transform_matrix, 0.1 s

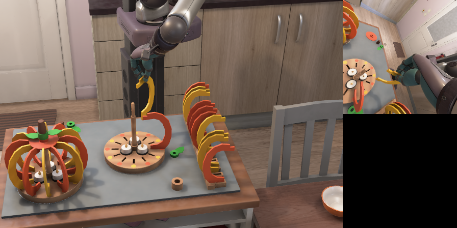R 470 -183 261, -11 9 -99, -83 -55 4, 2, tips 15 40 125, 21 57 124, 4 58 127, -10 40 66, -22 39 59. Base. Camera 1829 -634 1076, -77 31 -56, 37 93 1
matrix: 0.542 -0.833 -0.115 0.470 -0.829 -0.552 0.095 -0.183 -0.142 0.044 -0.989 0.261; gripper: 0.002; thumb: 0.015 0.040 0.125; index: 0.021 0.057 0.124; middle: 0.004 0.058 0.127; ring: -0.010 0.040 0.066; little: -0.022 0.039 0.059
base: 0.000 0.000 0.000

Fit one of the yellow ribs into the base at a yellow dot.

matrix: 0.692 -0.709 -0.137 0.470 -0.706 -0.704 0.076 -0.194 -0.150 0.044 -0.988 0.252; gripper: 0.000; thumb: 0.016 0.050 0.122; index: 0.020 0.052 0.123; middle: 0.004 0.054 0.126; little: -0.021 0.039 0.059
